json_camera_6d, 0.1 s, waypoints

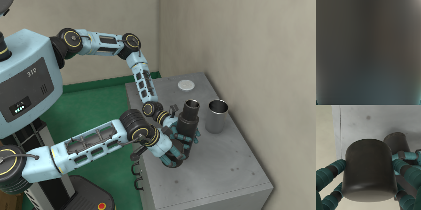R 45 149 852, 48 43 76, -46 -62 64, 59, tips 19 -36 130, 19 39 131, -19 39 131, -19 -37 131. L 128 132 988, 67 51 -53, -73 32 -61, 32, tips 19 24 128, 19 -24 129, -19 -25 129, -19 24 129. Camera 913, 0 -72 -69
{"right": {"position": [0.045, 0.149, 0.852], "rotation": [-0.750, 0.655, 0.096, -0.459, -0.619, 0.638], "gripper": 0.059, "thumb": [0.019, -0.036, 0.130], "index": [0.019, 0.039, 0.131], "middle": [-0.019, 0.039, 0.131], "ring": [-0.019, -0.037, 0.131]}, "left": {"position": [0.128, 0.132, 0.988], "rotation": [0.139, -0.796, -0.589, -0.726, 0.323, -0.607], "gripper": 0.032, "thumb": [0.019, 0.024, 0.128], "index": [0.019, -0.024, 0.129], "middle": [-0.019, -0.025, 0.129], "ring": [-0.019, 0.024, 0.129]}}

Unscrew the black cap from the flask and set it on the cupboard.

{"right": {"position": [0.052, 0.203, 0.914], "rotation": [-0.786, 0.596, 0.164, -0.349, -0.647, 0.678], "gripper": 0.045, "thumb": [0.019, -0.007, 0.122], "index": [0.019, -0.006, 0.115], "middle": [-0.019, -0.005, 0.116], "ring": [-0.019, 0.006, 0.115]}, "left": {"position": [0.180, 0.118, 0.990], "rotation": [0.221, -0.873, -0.435, -0.547, 0.258, -0.796], "gripper": 0.018, "thumb": [0.019, 0.002, 0.120], "index": [0.019, 0.010, 0.113], "middle": [-0.019, 0.009, 0.113], "ring": [-0.019, -0.010, 0.113]}}
